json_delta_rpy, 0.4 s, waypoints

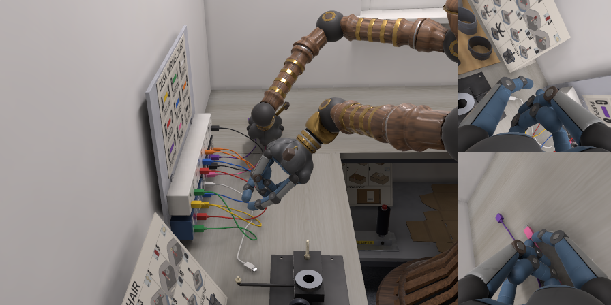R 724 -360 11, 6 -74 -67, -4 67 -74, 0, tips 0 27 137, 10 -5 177, 0 -26 94, -12 -5 176. L 672 412 244, 68 38 -63, 55 31 77, 0, tips 0 -27 137, 17 0 179, 0 26 93, -17 0 179. Base. Camera 508 1443 962, 17 -85 -49, -98 -17 -6

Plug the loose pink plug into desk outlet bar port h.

{"right": {"position": {"x": 0.3, "y": -9.7, "z": 6.4}, "rotation": {"roll": 0.4, "pitch": 0.1, "yaw": 0.0}, "thumb": {"thumb_x": 0.0, "thumb_y": 8.0, "thumb_z": -15.8}, "index": {"index_x": -18.5, "index_y": 4.3, "index_z": -12.9}, "middle": {"middle_x": 0.0, "middle_y": 0.7, "middle_z": 16.5}, "ring": {"ring_x": 19.0, "ring_y": 4.4, "ring_z": -13.0}}, "left": {"position": {"x": 0.7, "y": -0.5, "z": -0.2}, "rotation": {"roll": 0.1, "pitch": 0.0, "yaw": 0.0}, "thumb": {"thumb_x": 0.0, "thumb_y": -7.0, "thumb_z": -14.9}, "index": {"index_x": 0.6, "index_y": -0.3, "index_z": -0.5}, "middle": {"middle_x": 0.0, "middle_y": -1.5, "middle_z": 15.4}, "ring": {"ring_x": 0.1, "ring_y": 0.1, "ring_z": 0.0}}}
